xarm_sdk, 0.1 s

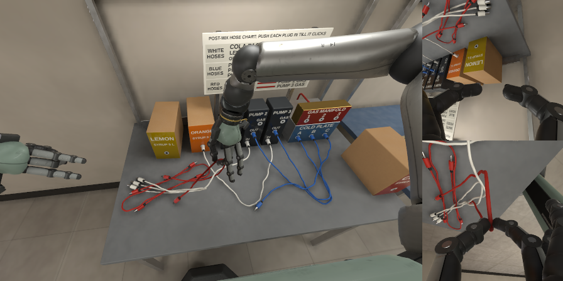R 455 -73 278, -21 23 -95, -81 -58 4, 1, tips 0 -12 146, 23 78 145, 0 7 147, -23 83 144. L 491 390 333, 55 -39 -74, 57 82 0, 25, tips 0 22 129, 23 -101 130, 0 -21 130, -23 -101 131. Base. Camera 132 -8 738, 66 -9 -74, -13 -99 0
right.set_servo_cartesian([455.3, -72.6, 278.1, 177.6, 17.8, -55.3])
right.set_gripper_position(6)
right.move_thumb(0.0, -11.8, 145.7)
right.move_index(23.0, 77.7, 145.2)
right.move_middle(0.0, 6.8, 146.8)
right.move_ring(-23.0, 83.2, 143.6)
left.set_servo_cartesian([491.4, 390.5, 332.9, -179.6, 42.1, 145.2])
left.set_gripper_position(170)
left.move_thumb(0.0, 22.1, 128.7)
left.move_index(23.0, -101.2, 130.5)
left.move_middle(0.0, -20.8, 130.3)
left.move_ring(-23.0, -101.0, 130.7)
base.move(0.0, 0.0, 0.0)

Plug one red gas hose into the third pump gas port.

right.set_servo_cartesian([454.4, -72.1, 301.4, 177.1, 18.8, -55.5])
right.set_gripper_position(0)
right.move_thumb(0.0, 24.9, 120.8)
right.move_index(23.0, 78.3, 144.6)
right.move_middle(0.0, -41.9, 104.1)
right.move_ring(-23.0, 88.3, 140.1)
left.set_servo_cartesian([491.7, 390.4, 332.8, -179.6, 42.1, 145.2])
left.set_gripper_position(169)
left.move_thumb(0.0, 22.0, 128.7)
left.move_index(23.0, -102.4, 129.4)
left.move_middle(0.0, -21.2, 130.5)
left.move_ring(-23.0, -103.6, 128.2)
base.move(-0.1, 0.0, 0.0)
